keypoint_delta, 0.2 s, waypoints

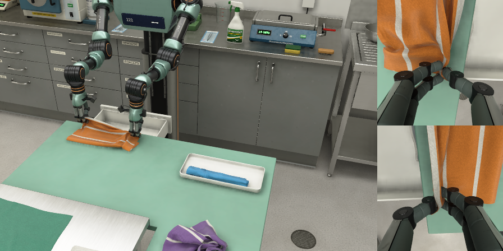R -468 987 1547, 5 100 -2, -28 0 -96, 0, tips 0 -3 144, 12 1 146, -12 3 148. L -219 1004 1463, -4 100 3, 28 -1 96, 0, tips 0 12 145, 12 -4 146, -12 -1 147. Base. Camera 1884, 1 55 84, 100 -1 0

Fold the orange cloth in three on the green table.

R504510513499500501499500501t500524485i500481489m500477487 L501503506501500503501501503t500474485i500519490m500520488 B499500500
